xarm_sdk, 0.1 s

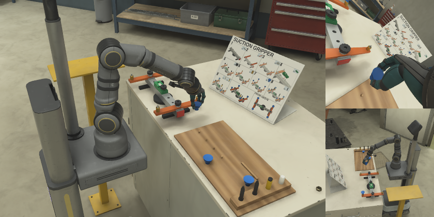R 456 10 1033, 0 0 -100, 91 42 0, 27, tips 13 20 104, 20 59 105, 5 59 105. Base. Camera -215 -1050 1885, 35 74 -57, 90 -43 1
arm.set_servo_cartesian([456.3, 9.8, 1033.0, -179.8, 0.2, 115.0])
arm.set_gripper_position(281)
arm.move_thumb(13.2, 19.7, 104.1)
arm.move_index(19.7, 59.0, 105.0)
arm.move_middle(5.4, 58.9, 104.8)
base.move(0.0, 0.0, 0.0)

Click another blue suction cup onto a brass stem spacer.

arm.set_servo_cartesian([462.3, 79.0, 1034.4, -180.3, -0.1, 125.0])
arm.set_gripper_position(128)
arm.move_thumb(14.0, 31.4, 101.4)
arm.move_index(19.0, 53.4, 103.9)
arm.move_middle(5.3, 52.3, 102.8)
base.move(0.0, 0.1, 0.0)
